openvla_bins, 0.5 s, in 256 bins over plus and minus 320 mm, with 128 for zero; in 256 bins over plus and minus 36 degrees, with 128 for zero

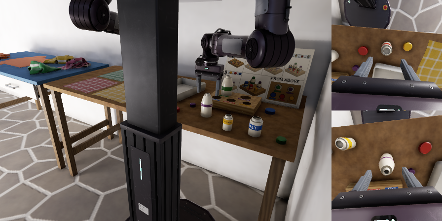R 185 -85 955, 1 91 41, -83 -22 51, 76. L -53 -147 1026, 1 91 41, -83 -22 51, 70. Base. Camera 1232, -1 -91 -41

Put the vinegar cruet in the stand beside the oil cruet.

128 147 136 128 128 128 176 128 128 128 128 128 128 162 128 128 128
